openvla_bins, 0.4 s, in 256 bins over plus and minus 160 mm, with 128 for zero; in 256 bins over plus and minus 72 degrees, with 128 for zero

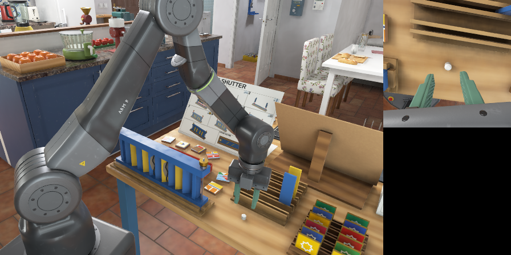R 158 216 826, -3 89 45, 92 20 -34, 40. Base. Camera 1429, 3 -89 -45

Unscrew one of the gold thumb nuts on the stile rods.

115 63 101 128 135 131 92 128 128 128
